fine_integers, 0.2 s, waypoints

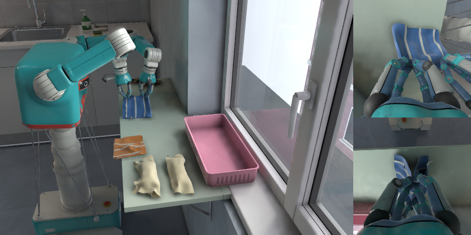R 337 27 100, 11 -1 -99, 71 70 7, 0, tips 0 -6 124, 10 0 124, 0 6 125, -5 0 123. L 425 25 102, -25 0 -97, -69 -70 18, 3, tips 0 7 124, 8 0 122, 0 -9 122, -9 0 124. Base. Camera 376 -1494 768, 12 88 -47, 99 -15 -1
33674,2696,10032,11674,27981,474,0,0,-638,12418,1034,0,12416,0,611,12511,-546,0,12281,42474,2504,10159,27915,-11683,-3584,252,0,687,12438,836,0,12236,0,-905,12249,-901,0,12440,0,0,0

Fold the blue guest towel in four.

33539,2730,11898,11678,27990,468,0,0,1850,10657,-2290,0,9789,0,-2680,9614,2601,0,9760,42562,2505,12117,27919,-11678,-3593,0,0,-1963,10568,-2179,0,9838,0,2017,9925,2349,0,9656,-19,0,0
